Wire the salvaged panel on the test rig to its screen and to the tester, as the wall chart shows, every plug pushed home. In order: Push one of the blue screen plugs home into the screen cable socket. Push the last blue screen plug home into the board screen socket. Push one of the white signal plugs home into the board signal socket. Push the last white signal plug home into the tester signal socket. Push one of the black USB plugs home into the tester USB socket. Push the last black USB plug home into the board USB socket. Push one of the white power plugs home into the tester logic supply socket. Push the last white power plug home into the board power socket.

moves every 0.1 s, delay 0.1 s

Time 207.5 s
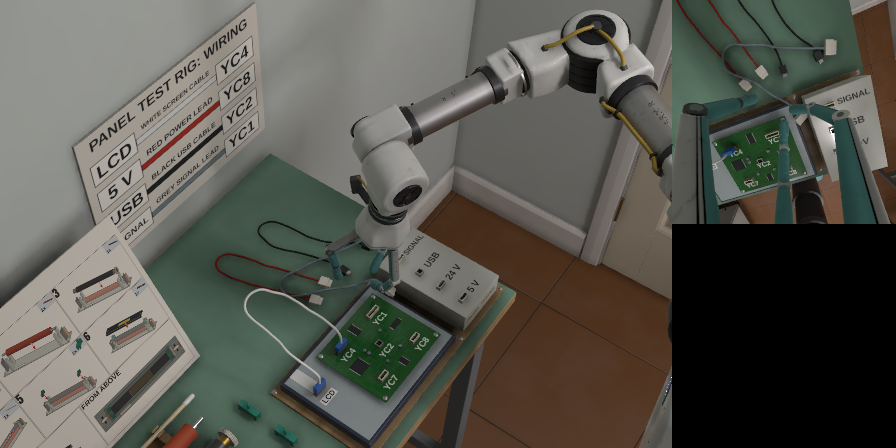C551 R510842496490599512599509509042t500449699i513508699m487508700e594748527

R501507506
R501511502
R500512500500498500500
R500511498
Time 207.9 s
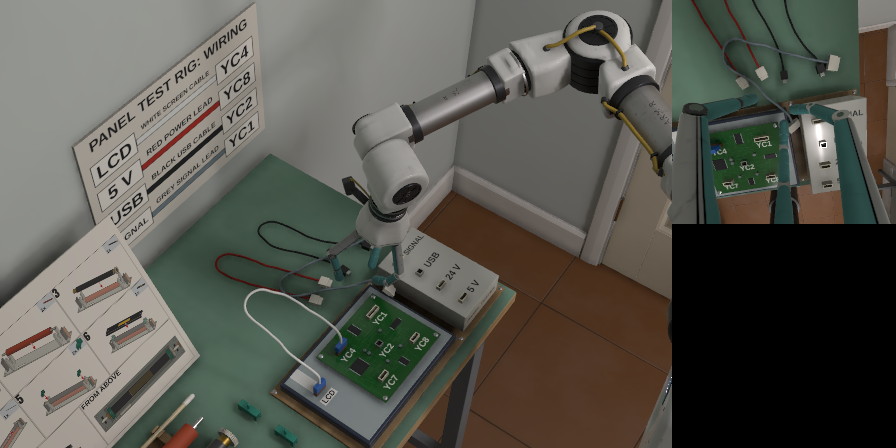C551 R511845499490599513597507521042t500449699i513508699m487508700e594750527

R500509498
hold
R501503499
hold
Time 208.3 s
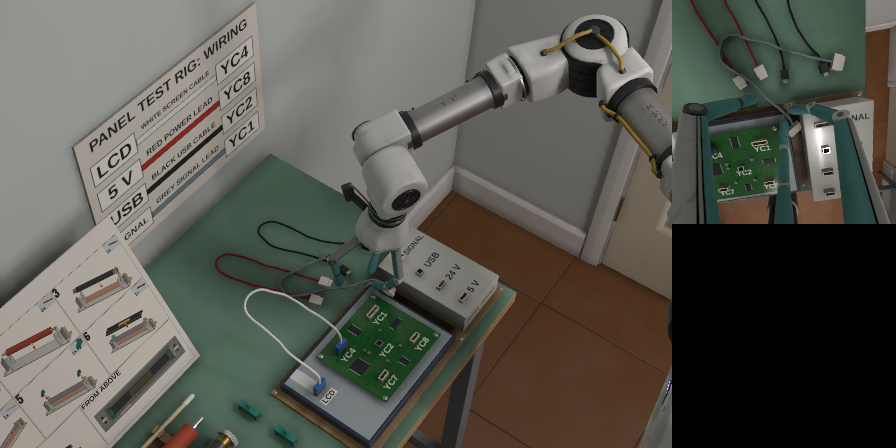C551 R510848498490599512597507522042t500449699i513508699m487508700e594751527

hold
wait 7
R500500499
R500501499
hold
